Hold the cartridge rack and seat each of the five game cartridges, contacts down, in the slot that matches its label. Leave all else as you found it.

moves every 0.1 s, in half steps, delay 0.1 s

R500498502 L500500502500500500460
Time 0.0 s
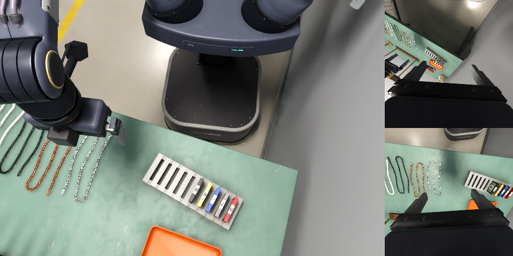C571 R450627291500600500599500487110e443557368 L561604352463583458592538493110e595567453

R500500502502504498500 L493502495502494502460
R503504503503510493500 L481504488506486507460
R503508505506518489500 L469508478508476510460
R503508505507522484500 L461512474509470512460
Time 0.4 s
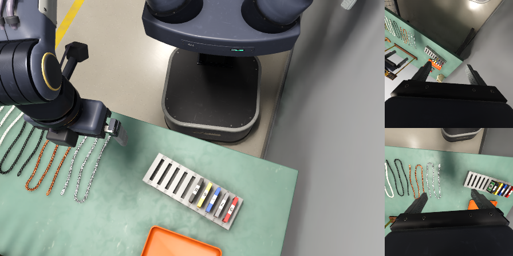C571 R450628292505600502598496480110e443558368 L557605349464583457591542503071e592563451

R503510505509526484500 L457514471511466514460
R506510507508526482500 L456514469512466516460
R508510507508526482500 L460514468510466516469
R507510505509526484500 L461514470510466516500
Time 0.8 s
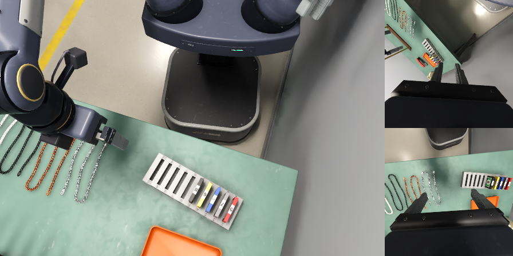C571 R451630292516598506592487464110e441559366 L549608343466583456584548526022e588558446

R507512505509526484500 L461516470512466516500
R507512505508526482500 L460516468512468516500
R507510505508526482500 L460516468510466516500
R509510504509526484500 L462516467509466514500
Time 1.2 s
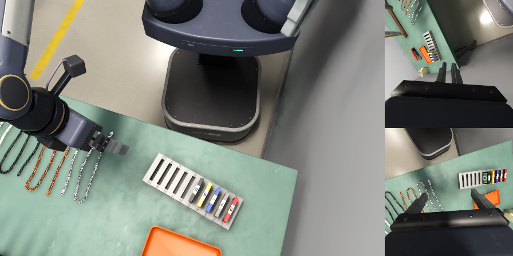C571 R452633293532595508580478444110e438562365 L540612335468583454566554552012e582550436

R509512504509526484500 L462516467511466514500
R509514502508526482500 L462518467512468516500
R507510503505518487500 L472514475509476512500
R504504501503508493500
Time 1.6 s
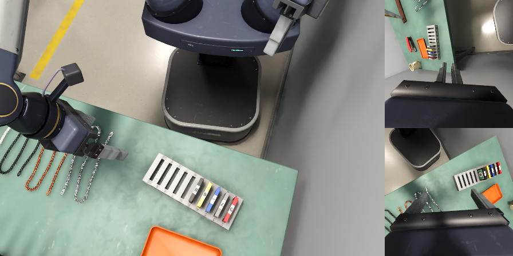C571 R454636293543590507566473430110e435563365 L532616328470584454547555569012e577546426

hold
L501498504498500500500
hold
R500498502
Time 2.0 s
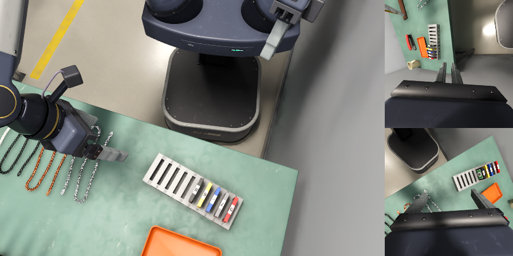C571 R454636293544589507565473429110e435563365 L532616328470583454546555570012e577546425

hold
hold
R501496504 L505498503
R501496506
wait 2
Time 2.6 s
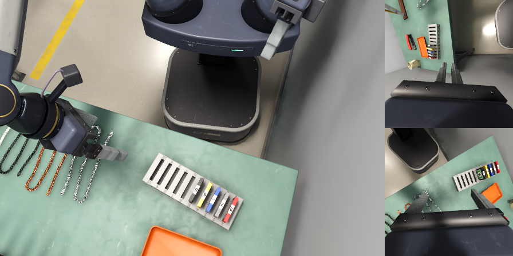C571 R454636294544590507566473429110e435563365 L532616328470583454546555570012e577546426

R502500502500502500500 L498500498500498502500
R504506501503512493500 L485508487506486507500
R508510500507522486500 L472516474509474512500
R508514500508526482500 L466520467511466514500
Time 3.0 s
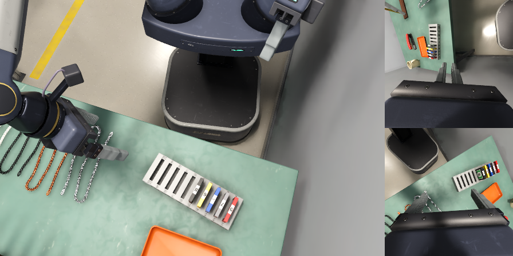C571 R455636294546589506563473427110e435563365 L531617327470584454542555572012e576545424

R508514500508526482500 L466520467511466514500
R509514502508526482500 L466520467511466514500
R511514502509526484500 L466522465512466516500
R510514500509526484500 L466522465512466516500
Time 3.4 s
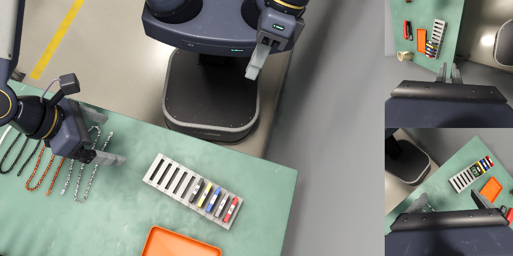C571 R457640293559581501541471414110e431565366 L523622318474585454514550585012e562542412

R510516500507526484500 L466524465512466516500
R510518500506526482500 L467524464510466516500
R510516498508526482500 L469524464510466516500
R510516498508526482500 L469524464512466516500
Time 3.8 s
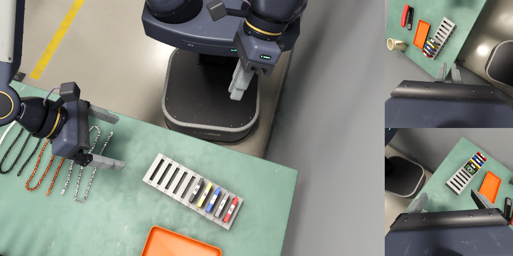C571 R458644293568573493520472406110e429566366 L516627310476586455487543589012e548543404

R510516498509526484500 L469526464511468514500
R510516498509526484500 L469526464511468514500
R510518498508526482500 L469526464512466516500
R510520498508526482500 L469528464512466516500
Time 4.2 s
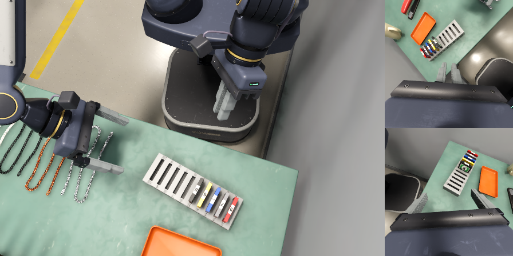C571 R460648292574565484499478403110e426568367 L509633302478588457461532586012e534548395

R510518498509526484500 L471528463510466516500
R512518497509526484500 L473528461510466516500
R512520497507526484500 L473528461512466516500
R511522495507526484500 L473528461511468514500
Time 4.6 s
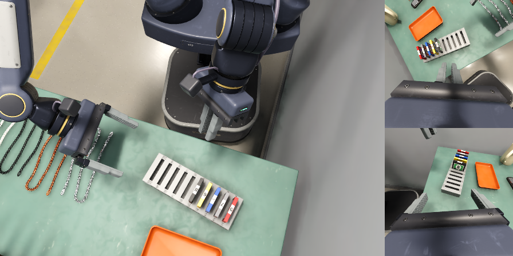C571 R462652291578558475480484403110e424569367 L503639295478588458440522577012e526553389

R509522496508526482500 L473530463511468514500
R510520498508524482500 L475530462509466514500
R510520498507524484500 L475530462510466516500
R507514496506520489500 L481522469509474512500
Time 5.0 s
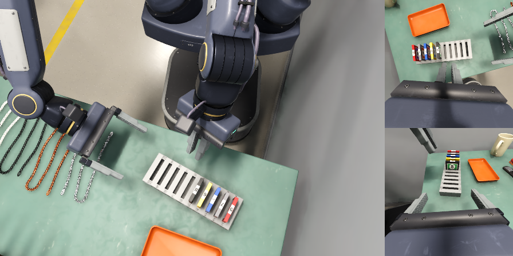C571 R464657290579549462459495409110e420572367 L496646285479590461419507559012e514563379

R506510499504514491500 L487516478506482509500
R504504501 L493508489503490505500
hold
R502498502500500500500
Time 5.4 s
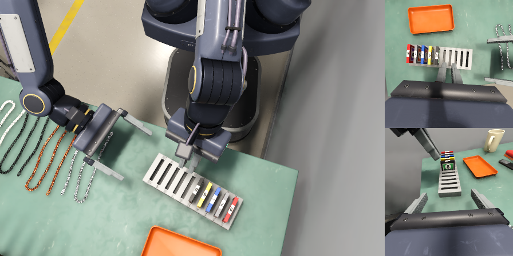C571 R464660290578545456451500413110e418574367 L493650281479590463413500549012e512567375

hold
hold
R511516493
R522534489
R530540485
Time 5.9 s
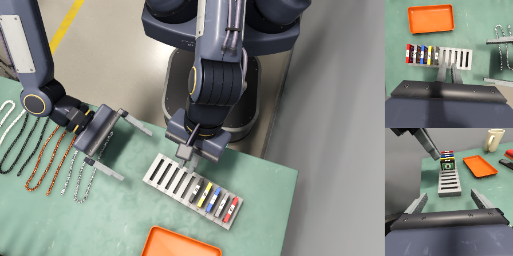C571 R466662289578545457451500413110e418576364 L493650281479590462413500549012e512566375

R530536485500502502483
R530528485
R530520485500500500500
R528516486 L502498502
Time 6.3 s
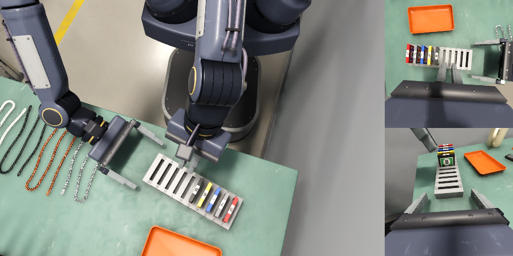C571 R472669285577546456451500413098e418582359 L493650281479590462413500549012e512566375

R524512488
R515508495
hold
R502498502
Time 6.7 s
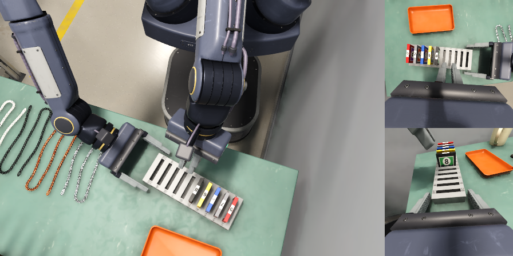C571 R475672283578546456451500413093e419584357 L493650281479590462413500549012e512566375

R502498502500500500460
R502498502500500500460
R502498502500500500460
R502498502500500500460
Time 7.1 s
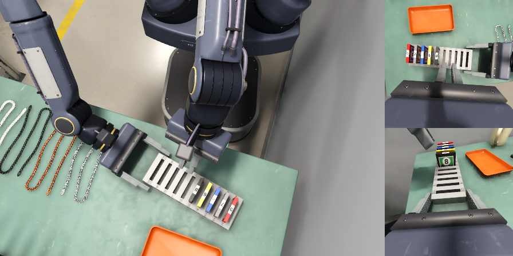C571 R476672283578545456451500413077e419584357 L493650281479590462413500549012e512566375

R502498502500500500490
R502498502500500500490
R502498502500500500490
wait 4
R488498519 L518508480498500500500
R473498535 L532520458
R467498538 L537524453
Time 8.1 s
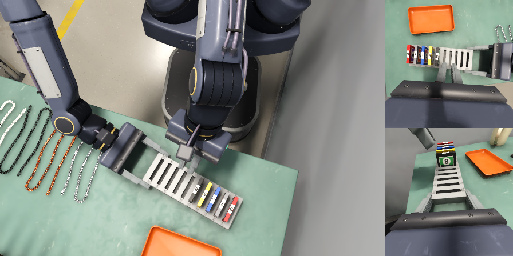C571 R475672284578545457451500413077e419583357 L494650279479590462413500549012e512567374

R474498530 L530520461
R486498520 L520510479
L509502494
hold
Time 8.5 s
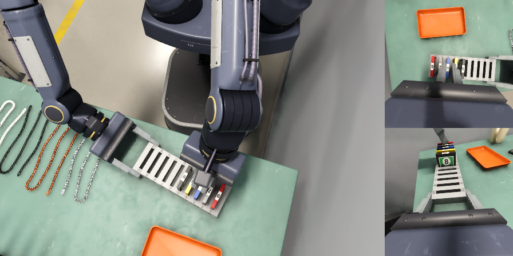C571 R469672290578545456451500413077e416582362 L501655271479590462413500549012e515569365

hold
hold
hold
L502510502e505500493
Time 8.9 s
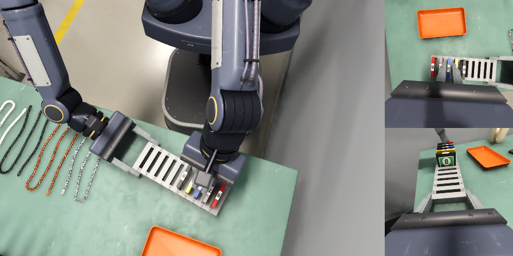C571 R469672290578545456451500413077e416582362 L500654271479590462413500549012e514569365

L502520502
L503526503
L501524504
L501526504
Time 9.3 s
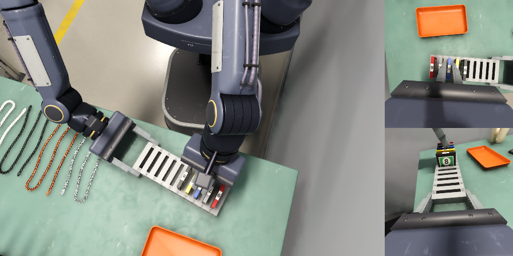C571 R469672290578545456451500413077e416582362 L500659271479590462413500549012e515570363

L502522502
hold
L502502502
hold
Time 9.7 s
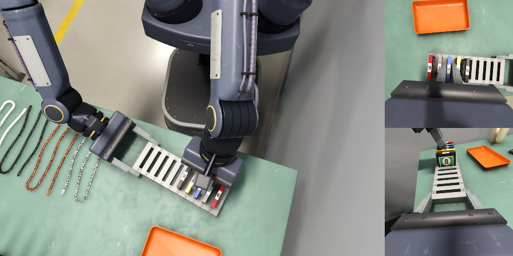C571 R469672290578545456451500413077e416582362 L500662271479590462413500549012e514571362

L502498502500500500488
hold
hold
hold
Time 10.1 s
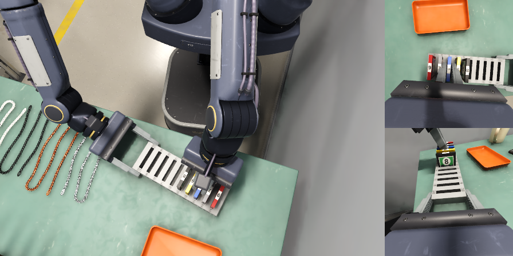C571 R469672290578545456451500413077e416582362 L501662271479590462413500549007e514571362

hold
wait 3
L502484502
L502466502
L500444502
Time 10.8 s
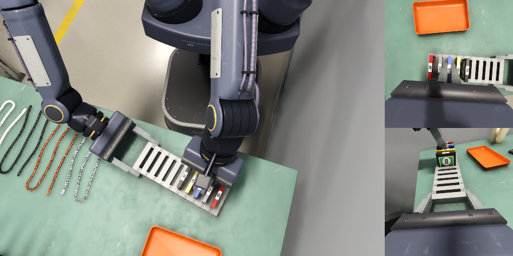C571 R469672290578545456451500413077e416582362 L501659271479590462413500549007e514570363

L500430502
L501424504
L495426505
L481442515499500504500
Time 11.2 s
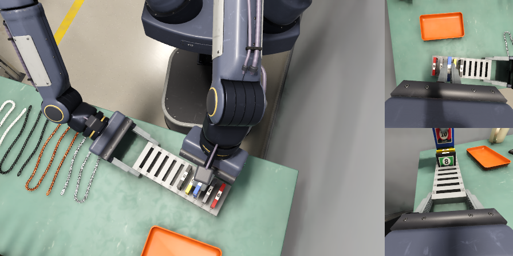C571 R469672290578545456451500413077e416582362 L500646271479590462413500549007e515567367

L464462522499500506500
L450480532500500508500e495492526
L441492538500500508500e492496526
L439496540500500510500
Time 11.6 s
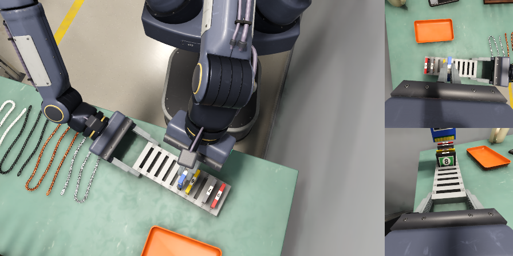C571 R469672290578545456451500413077e416582362 L490639277474588461413496549007e515564375

L439498538500500510500
L439498538500500510500
L439500540500500510500
L445510537500500508500
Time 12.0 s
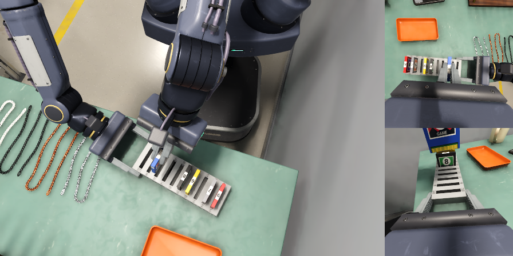C571 R469672290578545456451500413077e416582362 L476639285468586461413489549007e511565381

L455526528499500506500
L473548518
L490562508501500504500
L499552504
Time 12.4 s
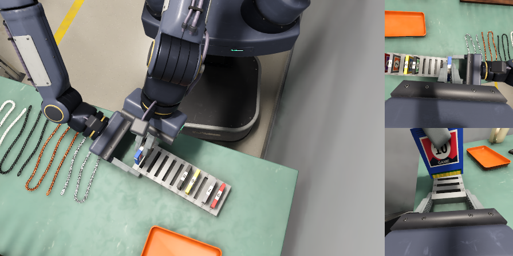C571 R469672290578545456451500413077e416582362 L469647289465586461414487549007e509567383

L502536502
L500516502
L502504502
hold
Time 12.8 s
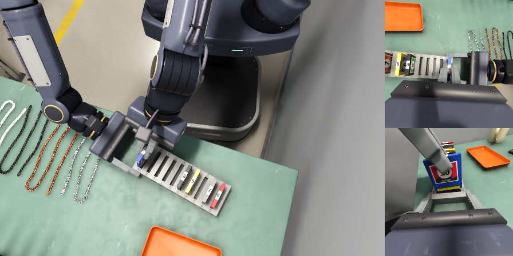C571 R469672290578545456451500413077e416582362 L469654289464585462414486549007e507569380

hold
L502498502
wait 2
L502508502e501502494
L504514501e500502492
L507512503500498498500e499502496
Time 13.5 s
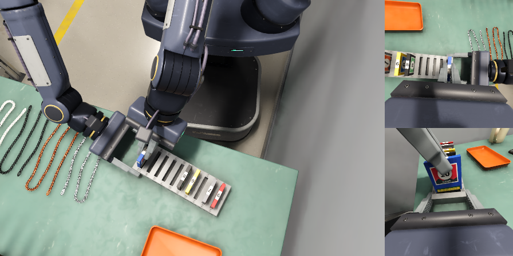C571 R469672290578545456451500413077e416582362 L469655289465585462414486549007e507570380

L505506505499500496500e495504505
L497506507496500482500e470528521
L491510504496500472500
L493510504497500476500
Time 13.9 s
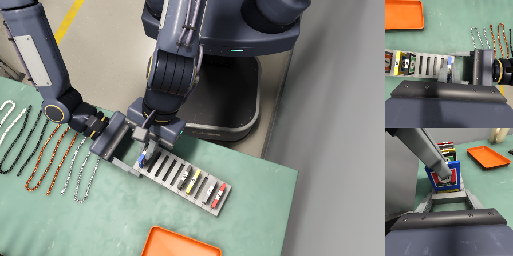C571 R469672290578545457451500413077e416582362 L469657290472587460413494548007e505571381

R500498500
hold
hold
L500512500502500500500
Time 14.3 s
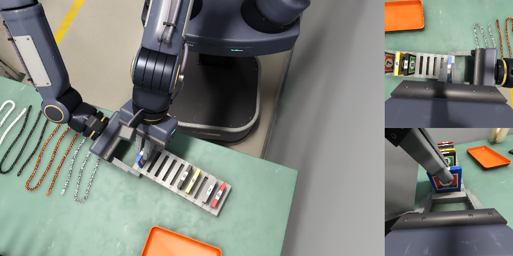C571 R469672290578545457451500413077e416582362 L468658290478589459413500548007e501577384

L500524498505500497500
L500524500
L502514500500500500510
L502506502500500500506
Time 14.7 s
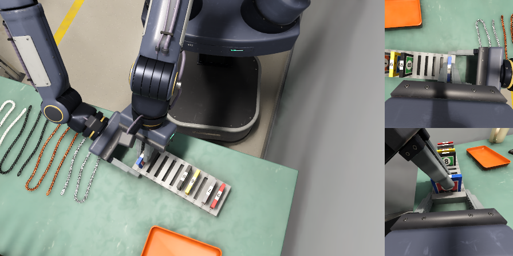C571 R469672290578545457451500413077e416582362 L468662289479590462413500548007e499579382

L502502502500500500500
hold
hold
hold
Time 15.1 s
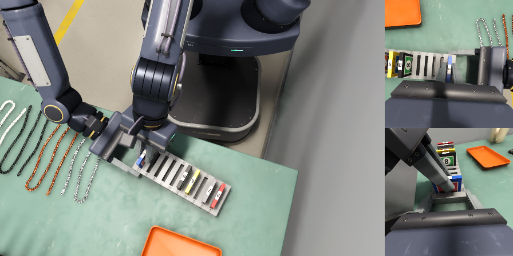C571 R469672290578545456451500413077e416582362 L468663289479590462413500548013e499579382

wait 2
L500470502
L506444499
L528438488
L554450474
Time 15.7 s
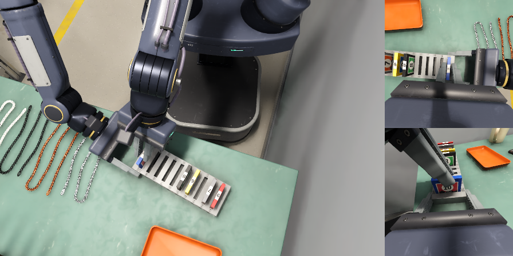C571 R469672290578545456451500413077e416582362 L468656289479590461413500549013e501576383

L575468459
L586488452
L593498451
L593498451e543480443
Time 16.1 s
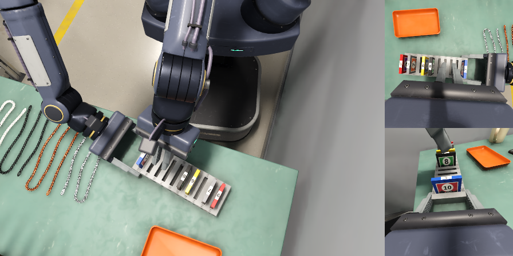C571 R469672290578545456451500413077e416582362 L484650280479590462413500549013e508570374

L590498451e545482443
L592500451
L583510457
L566520467500500500500
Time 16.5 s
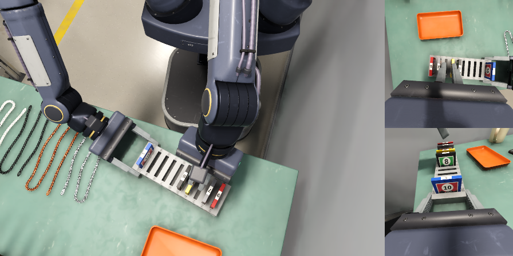C571 R469672290578545456451500413077e416582362 L503651270479590462413500549013e517567363

L539530481
L515532495
L502530502
L502526502
